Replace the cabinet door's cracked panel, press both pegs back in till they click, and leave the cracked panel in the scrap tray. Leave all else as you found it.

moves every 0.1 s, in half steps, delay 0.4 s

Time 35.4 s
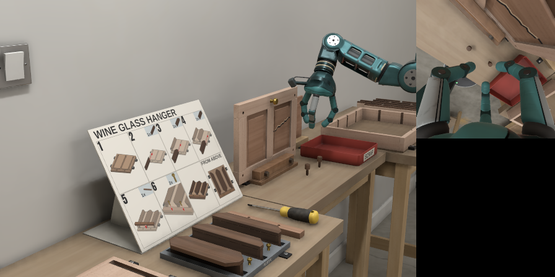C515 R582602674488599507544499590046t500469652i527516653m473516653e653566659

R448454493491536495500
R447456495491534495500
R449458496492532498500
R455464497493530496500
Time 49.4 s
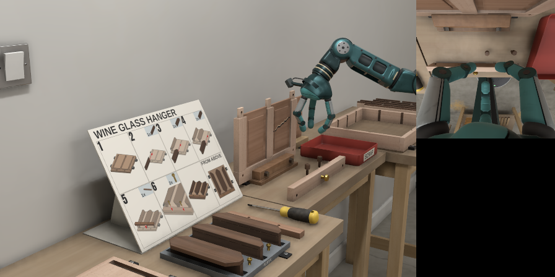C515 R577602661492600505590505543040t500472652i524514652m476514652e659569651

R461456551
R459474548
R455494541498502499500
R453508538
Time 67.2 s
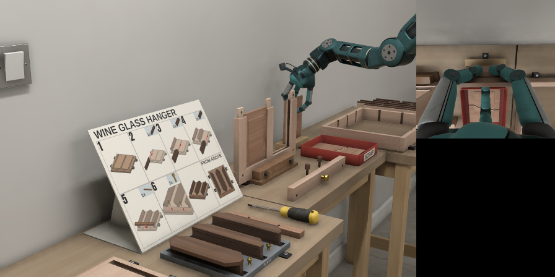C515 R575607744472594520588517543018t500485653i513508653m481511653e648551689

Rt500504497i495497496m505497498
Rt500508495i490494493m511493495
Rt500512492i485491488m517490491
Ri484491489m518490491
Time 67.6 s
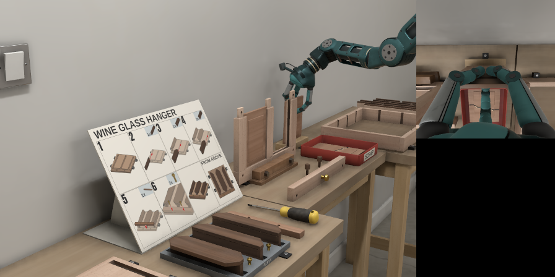C515 R575607744472594520589517543012t500490654i508505654m480512653e648551689

Rt500512493
hold
hold
hold
hold
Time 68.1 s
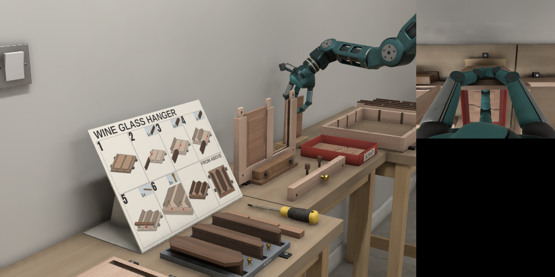C515 R575607744473594520589517543008t500493652i506503652m480511652e648551689

R500488500
R500474500
R501460498
R502448497500500500500
R501430491498500496500
R500414484495500493500
R500400479493500492500
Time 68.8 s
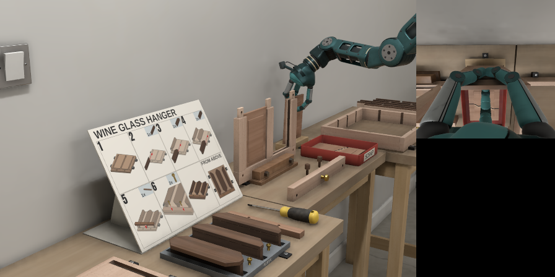C515 R575604744472594520589517543008t500493652i506503652m480511652e648551689

R500394477492498491500
R499394474492498491500
R498396471493500489500
R491406460493500489500
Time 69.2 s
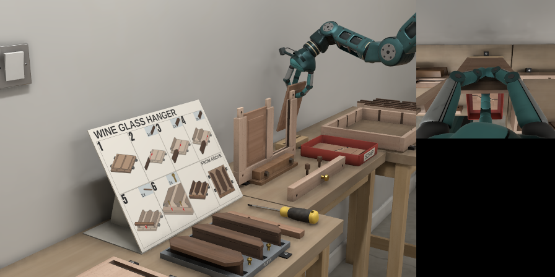C515 R575590743475595519589515543007t500493651i506503652m481511652e647550690

R481416445493500489500
R472432428492500491500
R463444416493500492500
R460450410493500492500
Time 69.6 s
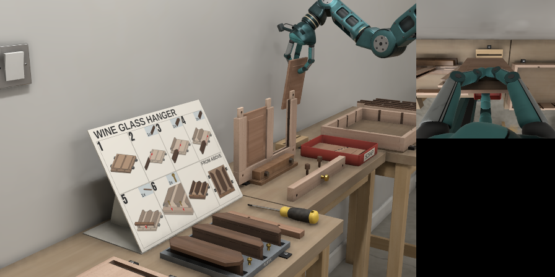C515 R575567737481597513590511543007t500493651i506503652m481511652e641544693

R460452410495500493500
R461462415495500493500
R465476420497498494500
R468492428498500496500
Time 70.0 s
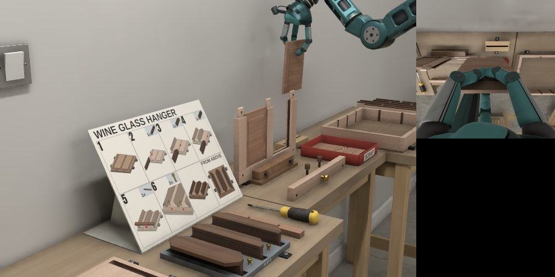C515 R570552722489599508590507542007t500493651i506503652m481511652e632537691

R469504434
R476510442
R481510452
R487508467
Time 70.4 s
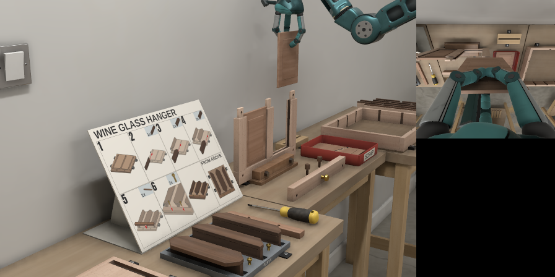C515 R562544704494600505590503543007t500493651i506503652m481511652e622533683

R492504482
hold
hold
R500498500
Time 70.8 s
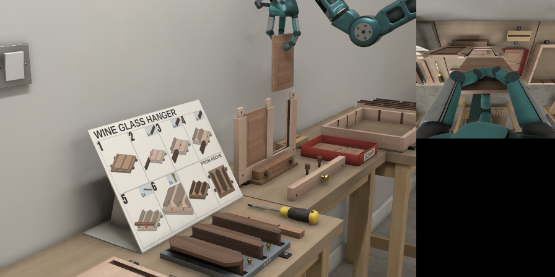C515 R556546691495600505591503542007t500493651i506503652m481511652e619534675

hold
hold
hold
hold
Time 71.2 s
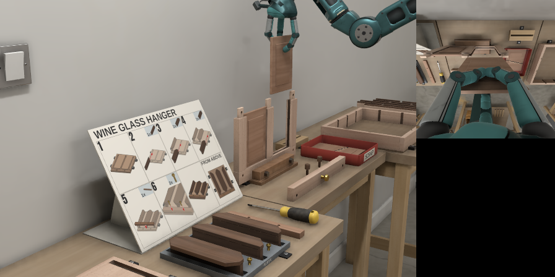C515 R555547688495600505591503542007t500493651i506503652m481511652e619535673

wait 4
R500502500
R500504500502498501500
R501506498
R501508498502500501500
R502514501502500501500
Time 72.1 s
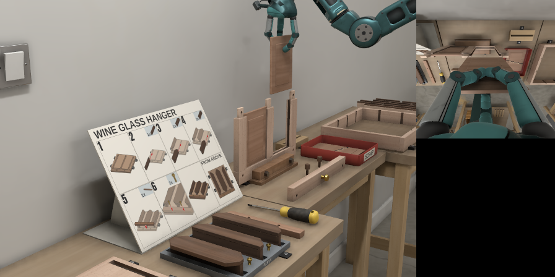C515 R555547688495600505591503542007t500493651i506503652m481511652e619535673

R502522501
R500526500
R500528500
R501524498
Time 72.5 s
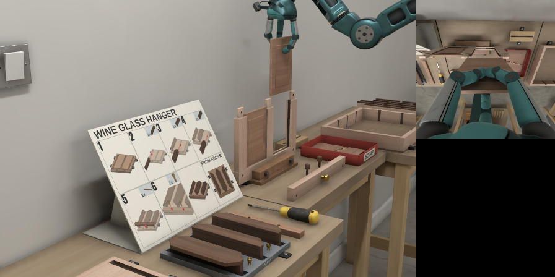C515 R555548688494600506590503543007t500493651i506503652m481511652e619536673

R500520500
R500516500
R503512499
hold
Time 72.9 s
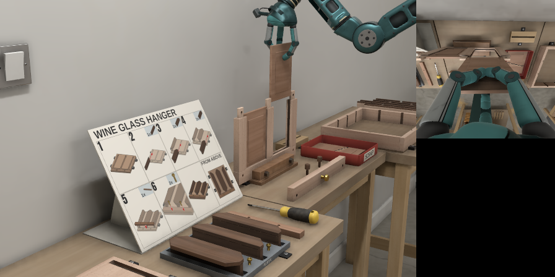C515 R555554688494600506590503543007t500493651i506503652m481511652e621539672

R500500500
hold
hold
R500510500
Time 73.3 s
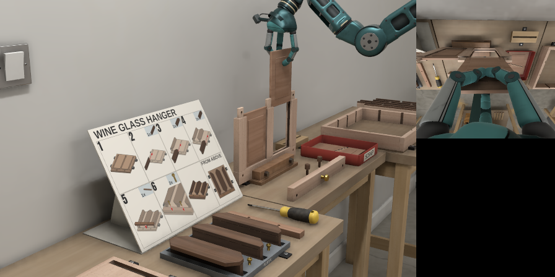C515 R555558688494600506590503543007t500493651i506503652m481511652e623541671

R502526501
R503548499
R502566501
R500576500
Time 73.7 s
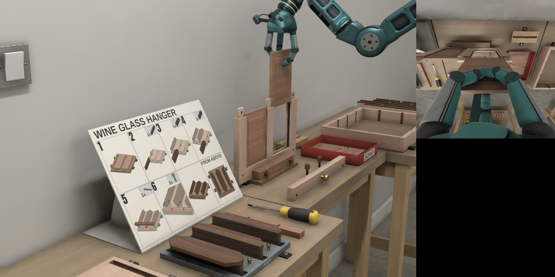C515 R555558688494600506590503543007t500493651i506503652m481511652e623541671

R500578500
R501578498
R500580500
R500574500
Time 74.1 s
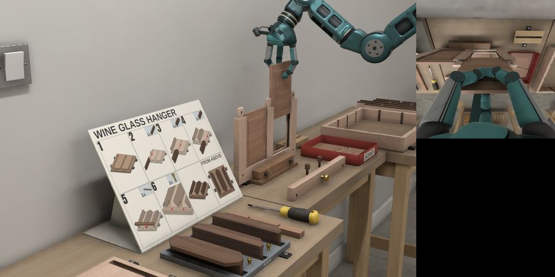C515 R555570688494600506590503543007t500493651i506503652m481511652e626545670

R500564500502500501500
R500550500
R500536500
R500524500
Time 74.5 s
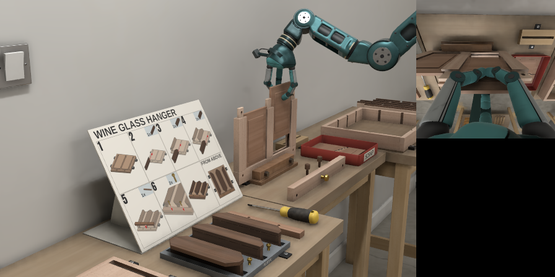C515 R555587688494600506590503543007t500493651i506503652m481511652e631551668

R500516500
R500508500
hold
hold
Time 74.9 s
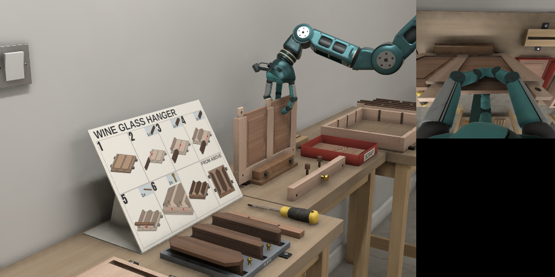C515 R555597688494600507590503543007t500493651i506503652m481511652e634554666

Rt500511494
Rt500503497i493496494m511494495
Rt500489500i508505499m501499499
Rt500479501i518511501m494503501
Rt500478502i520512502m493504501
Rt500486501i516509502m493504501
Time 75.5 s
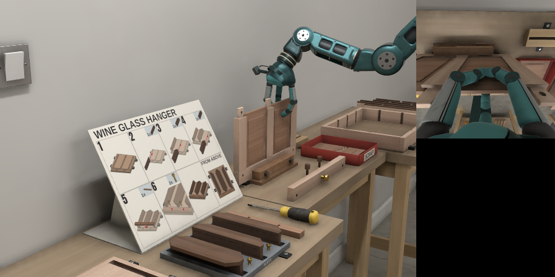C515 R555598688494600507590503543007t500493651i506503652m481511652e634554666

Rt500495500i507504500m496502500
Rm499501500
hold
Ri499500500
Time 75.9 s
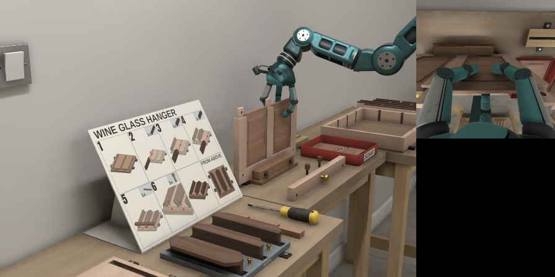C515 R555598688494600507590503543037t500472653i522513652m476514652e634554666

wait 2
R502490501
R503474499
R504452498
R505438496
R507438492
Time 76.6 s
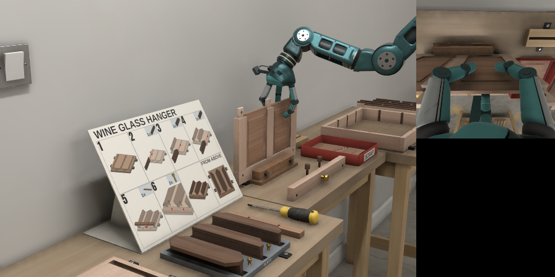C515 R555598688494600507590503543043t500470652i525515652m474515653e634554666

R510450490
R521466480
R532480468
R547494451499500502500
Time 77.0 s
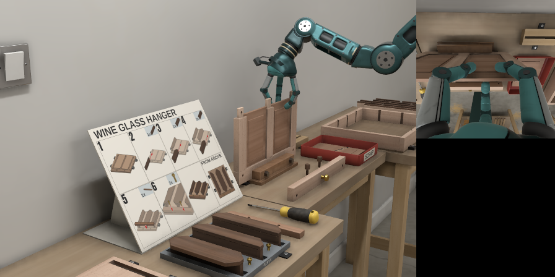C515 R556589688493600507590503543043t500470652i525515652m474515653e633553666

R557502438t500498500i502501500m499501500
R559518434497502501500
R552536438497502498500t500499500
R539560444494500494500
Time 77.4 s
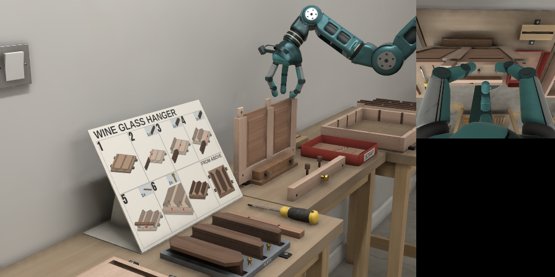C515 R560581683493600507590503543043t500470652i525515652m474515653e635555665

R530578448493500492500
R526588450493500492500
R526590450493500492500
R524582454493500492500
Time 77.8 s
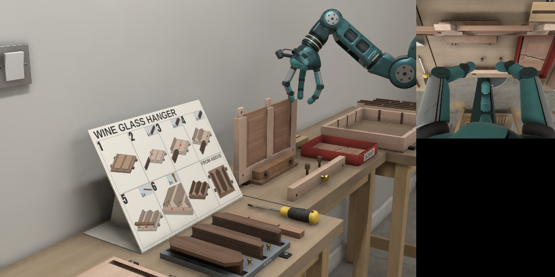C515 R572585670492600506591505542046t500469652i527516652m473515653e646563657

R521572459495500493500
R516558468496500495500
R514546476498500496500
R509530484497500498500
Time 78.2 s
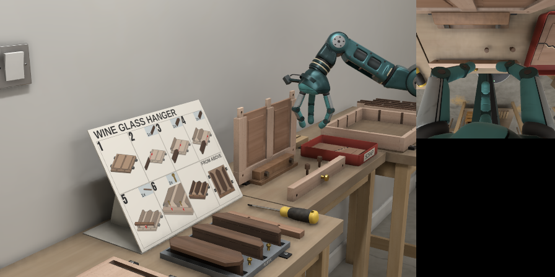C515 R579603659499600501591501542046t500469652i527516652m473516653e656568651

R506518490
R503508495
R501502498
hold
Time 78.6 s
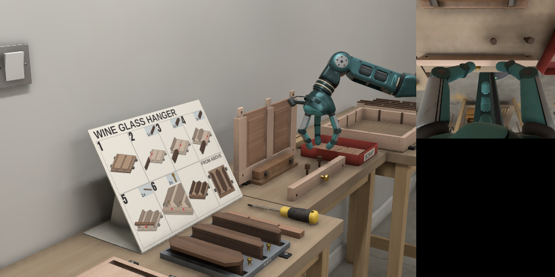C515 R583616652503600498591498542046t500469652i527516652m473516653e661570649

hold
R498512499501500498500
R498528499
R498546499
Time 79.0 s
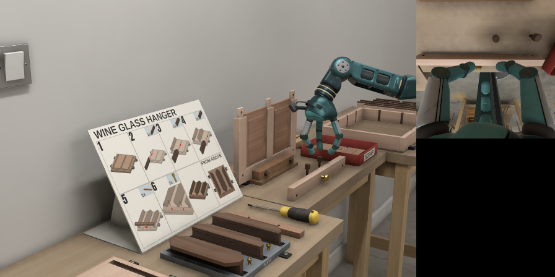C515 R584619650504600497591498542046t500469652i527516652m473516653e662571648

R498558499
R498556499
R497546501
R499532502
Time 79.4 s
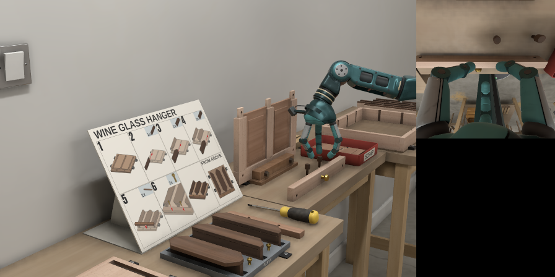C515 R583623650505600498591497542046t500469652i527516652m473516653e662570648

R500522500
R500512500
hold
hold
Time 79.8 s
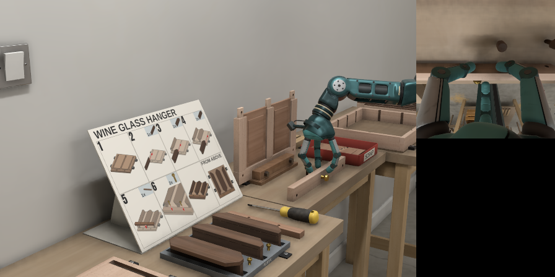C515 R583634650505600498591497542046t500469652i527516652m473516653e661570648

Rt500502500i498499500m503498500
Rt500505500i496498500m505497500
hold
Rt500505500i496498500m505497500
Rt500505500i496498500m505497500
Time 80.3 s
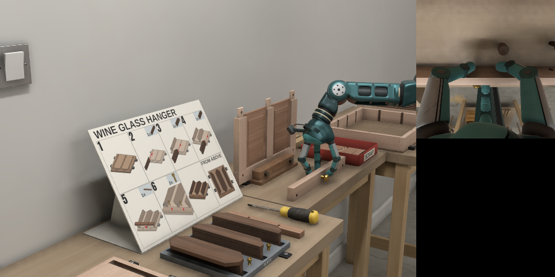C515 R583636650504600498591497542046t500469652i527516652m473516653e661570648

Rt500505500i496498500m501500500
Rt500505500i496498500
Rt500505500i496498500
Rt500505500i496498500
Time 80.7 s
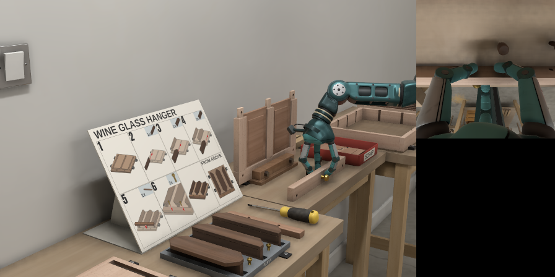C515 R583636650504600498591497542035t500475652i523513652m478513653e661570648

Rt500505500i496498500
Rt500505500i496498500
Rt500506499i496498500
Rt500506499i496498500
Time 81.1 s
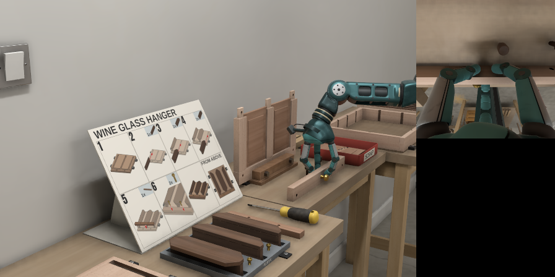C515 R583636650504600498591497542028t500480653i519511652m478513653e661570648

Rt500506499i496498500
Rt500505500i496497500
Rt500506500i495497500
Rt500506499i495497500
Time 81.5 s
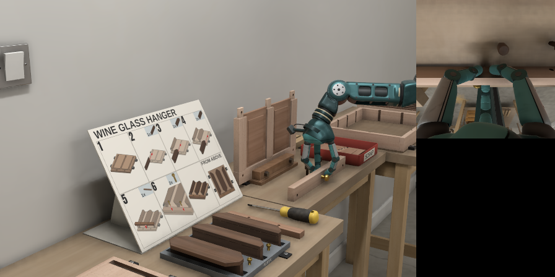C515 R583636650504600498591497542022t500485653i515508652m477513653e661570648

Rt500507499i500500499
Rt500512493i487492491m517490492
Rt500521486i475486480m530483483
Rt500527479i468482471m539477472
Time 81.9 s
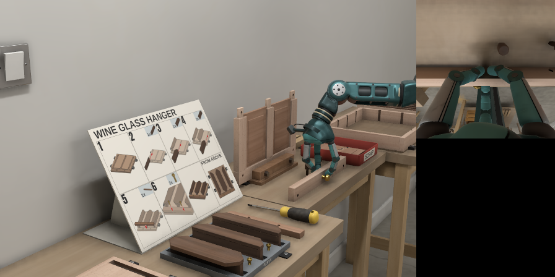C515 R583636650504600498591497542017t500489654i510506653m476514653e661570648

Ri471483473m538478473
Ri471483474
Rt500524482
hold
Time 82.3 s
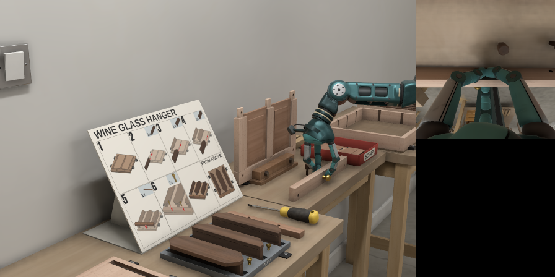C515 R583636650505600498591497542010t500494651i506503650m476514653e661570648

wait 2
R500486500
R500472500
R500450500
R501426498
R500406500
R500394500
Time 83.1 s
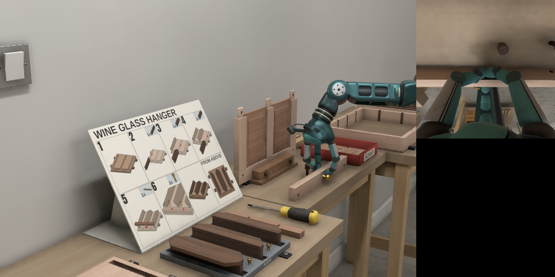C515 R583635650505600498591497542010t500494651i506503650m476514653e661570648

R498390503
R493392505m538478474
R480402514
R466410527
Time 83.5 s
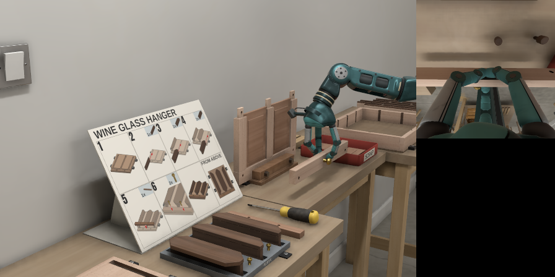C515 R583621650504600498591497542010t500495651i506503650m476514653e661570648

R449418540
R438424547
R434426550
R434430550
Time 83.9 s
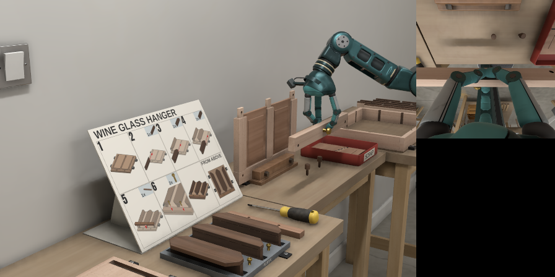C515 R581598651504600498591497542010t500495651i506503650m476514653e654568650

R438440547
R443456543499500502500
R449474537
R452490535
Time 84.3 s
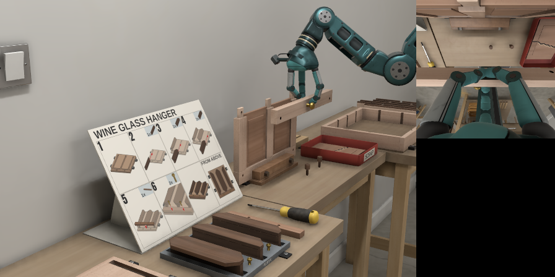C515 R569581660505600497591497542010t500495651i506503650m476514653e637558656

R457500531
R463504527
R475504520
R483502513
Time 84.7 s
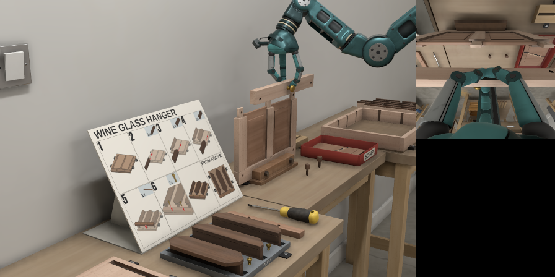C515 R556572670505600497591497542010t500495651i506503650m476514653e624546662

hold
hold
hold
hold
